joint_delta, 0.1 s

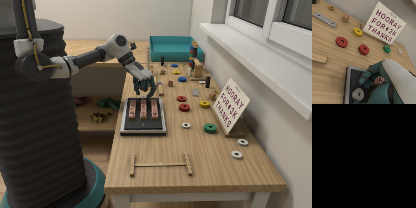R joints -14 16 111 -20 -82 70, 327 -389 55, 0 0 -100, 44 -90 0, 34, tips 15 22 125, 24 71 125, 7 71 125, -10 40 63, -21 39 58. Torso joints 417. Base. Camera -242 -1078 473, 60 65 -46, 74 -67 2

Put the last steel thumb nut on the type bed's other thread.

R503511533512464491500t500500500i500501500m500501500r500500502l500500502 B500500500
